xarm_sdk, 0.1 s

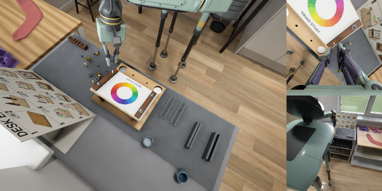R 776 -37 941, 26 1 -97, 78 -59 20, 15. Base. Camera 990 241 1375, -34 -18 -92, -57 82 5
arm.set_servo_cartesian([776.3, -36.8, 940.7, 168.3, -9.1, 54.6])
arm.set_gripper_position(109)
base.move(0.0, 0.0, 0.0)

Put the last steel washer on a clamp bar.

arm.set_servo_cartesian([779.3, -32.8, 930.7, 168.2, -9.0, 55.8])
arm.set_gripper_position(95)
base.move(0.2, 0.1, 0.0)
